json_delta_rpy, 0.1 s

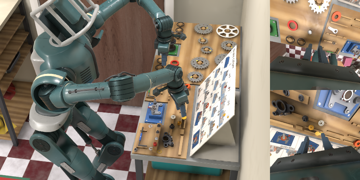R 523 -46 72, 17 0 -99, -49 87 -8, 41. L 418 233 112, -1 0 -100, 0 -100 0, 21. Base. Camera 630 -1411 1428, -16 73 -67, 98 17 -5

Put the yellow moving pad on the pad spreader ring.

{"right": {"position": {"x": 1.0, "y": 4.3, "z": -9.5}, "rotation": {"roll": 0.7, "pitch": 0.0, "yaw": -3.7}}}
